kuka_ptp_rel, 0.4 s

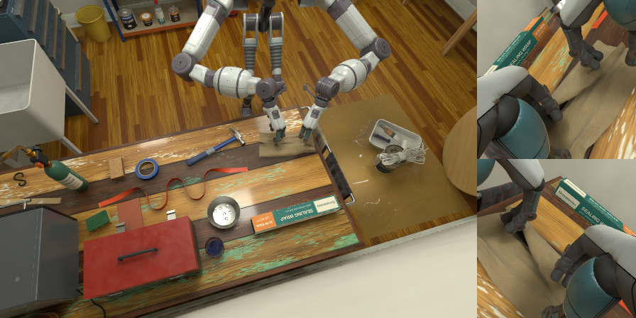R joints 88 38 -67 110 38 -74 49, 743 -38 60, 2 -1 -100, 95 31 2, 40, tips 21 27 153, 30 88 154, 6 88 155. L joints 82 45 -58 110 47 -67 30, 745 118 59, 1 0 -100, -89 45 -1, 42, tips 21 -26 153, 31 -90 155, 6 -88 155. Torso joints 387. Base. Camera 1440 -278 1192, -44 3 -90, 7 100 0

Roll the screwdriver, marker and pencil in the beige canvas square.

R: PTP_REL {A1 -0.75, A2 0.14, A3 -1.63, A4 -0.67, A5 -0.65, A6 2.98, A7 -1.22}
R: GRIP(40.7)
L: PTP_REL {A1 -1.12, A2 0.81, A3 -1.28, A4 -0.26, A5 -0.19, A6 3.00, A7 -1.26}
L: GRIP(41.3)
L: SET_thumb({thumb_x 1.6, thumb_y -0.8, thumb_z 0.9})
L: SET_index({index_x -1.1, index_y 1.1, index_z 0.0})
SET_torso({t1 -0.9})
